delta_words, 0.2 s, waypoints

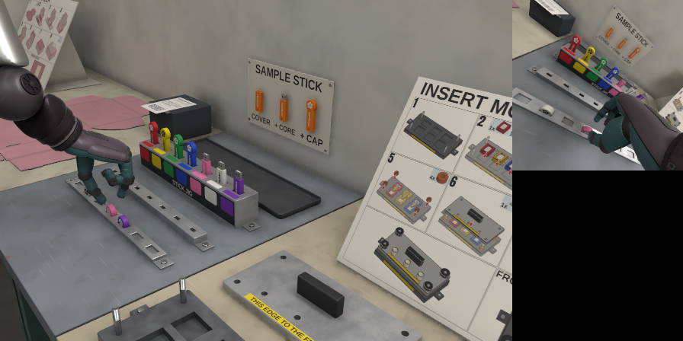R -245 401 763, 4 100 3, 82 -5 58, 9, tips 15 30 124, 16 64 125, 6 43 74, -10 40 66, -21 39 60. Base. Camera 447, 0 42 91, 100 -1 0

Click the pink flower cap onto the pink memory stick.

R left 3 down 3 near 2 tipaway 0 open 1t500499500i500500500m500500499r500500500l500500500 B500500500
